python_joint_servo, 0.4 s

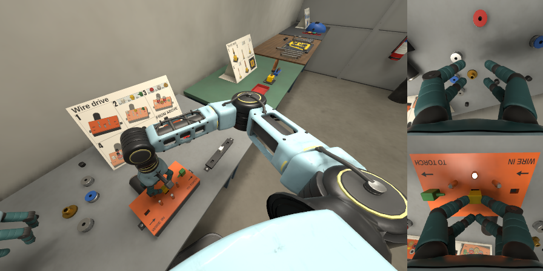R joints 82 19 -91 109 82 -89 -24, 367 6 97, 0 0 -100, -40 92 0, 17, tips 19 -16 131, 19 17 131, -19 7 128, -19 -7 128. L joints 70 87 -67 125 91 -93 -53, 373 349 152, 0 0 -100, 0 100 0, 32, tips 19 24 131, 19 -24 131, -19 -24 131, -19 24 131. Torso joints 753. Base. Camera 122 -36 571, 58 -32 -75, -48 -88 0
right.servo_j([1.439, 0.335, -1.585, 1.904, 1.431, -1.558, -0.413])
right.gripper.move(0.017)
right.move_thumb(0.019, -0.016, 0.131)
right.move_index(0.019, 0.017, 0.131)
right.move_middle(-0.019, 0.007, 0.128)
right.move_ring(-0.019, -0.007, 0.128)
left.servo_j([1.221, 1.526, -1.172, 2.177, 1.581, -1.616, -0.923])
left.gripper.move(0.032)
left.move_thumb(0.019, 0.024, 0.131)
left.move_index(0.019, -0.024, 0.131)
left.move_middle(-0.019, -0.024, 0.131)
left.move_ring(-0.019, 0.024, 0.131)
torso.move(0.753)
base.move(0.000, 0.000, 0.000)

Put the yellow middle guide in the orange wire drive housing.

right.servo_j([1.426, 0.337, -1.598, 1.901, 1.414, -1.545, -0.416])
right.gripper.move(0.002)
right.move_thumb(0.019, -0.008, 0.128)
right.move_index(0.019, 0.005, 0.127)
right.move_middle(-0.019, 0.006, 0.127)
right.move_ring(-0.019, -0.006, 0.128)
left.move_index(0.019, -0.024, 0.132)
left.move_middle(-0.019, -0.024, 0.132)
left.move_ring(-0.019, 0.025, 0.132)
